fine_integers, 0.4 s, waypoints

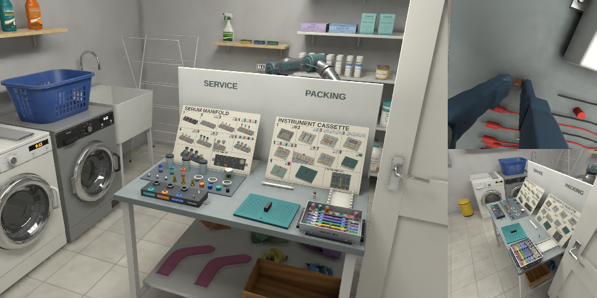R 765 -28 31, 1 0 -100, -74 -68 -1, 19. Base. Camera 2177 -1507 786, -83 43 -37, 45 89 2
76494,-2796,3083,-28706,12606,-114,1886,0,0,0

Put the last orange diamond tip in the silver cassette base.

76572,-2682,1718,-28699,12601,-143,1886,8,3,0
